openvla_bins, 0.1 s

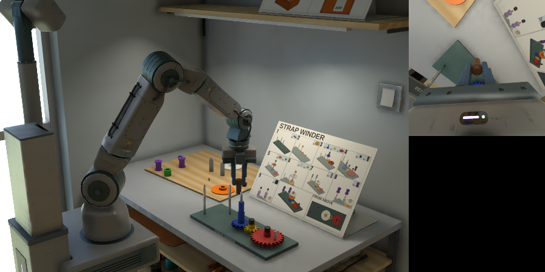R 117 154 1748, 1 95 30, 100 -3 5, 22. Base. Camera 793, -1 -95 -30

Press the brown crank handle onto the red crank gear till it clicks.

136 133 107 128 126 127 0 128 128 128
